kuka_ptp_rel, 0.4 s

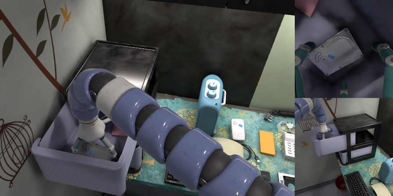R joints -68 32 26 0 -5 -32 -134, 794 183 292, -3 -2 -100, -86 51 2, 129, tips 0 -73 146, 63 36 147, -63 37 147. Torso joints 656. Camera 239 332 1060, 61 -39 -69, -54 -84 1

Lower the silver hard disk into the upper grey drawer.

PTP_REL {A1 -2.48, A2 1.54, A3 1.47, A4 2.34, A5 -1.64, A6 -3.37, A7 9.57}
GRIP(129.7)
